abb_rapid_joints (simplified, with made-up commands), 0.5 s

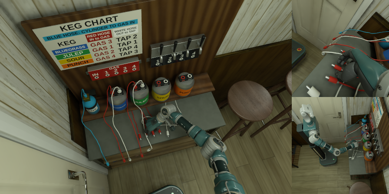R joints 40 25 -48 57 -96 72 103, 535 -96 786, -13 1 -99, 3 100 0, 26, tips 15 27 124, 24 67 125, 6 67 125, -10 40 66, -21 39 59. Torso joints 795. Base. Camera 237 80 2057, 39 -16 -91, -39 -92 0
MoveAbsJ [40.2,24.6,-48.1,56.6,-96.0,72.4,103.4], v10, fine, tool0;
g_MoveTo 25.6;
Set_thumb [15.3,26.6,124.0];
Set_index [23.6,67.2,125.1];
Set_middle [6.3,67.2,125.1];
Set_ring [-9.6,40.2,66.2];
Set_little [-21.5,38.9,59.4];
Set_torso [794.9];
Set_base [0.0,0.0,0.0];

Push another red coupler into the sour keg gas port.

MoveAbsJ [40.1,24.5,-48.1,56.3,-96.0,72.1,103.2], v10, fine, tool0;
g_MoveTo 25.8;
Set_thumb [15.3,26.7,124.0];
Set_index [24.0,67.7,124.8];
Set_middle [5.8,67.7,125.0];
Set_ring [-9.6,40.4,66.2];
Set_little [-21.3,38.8,59.4];
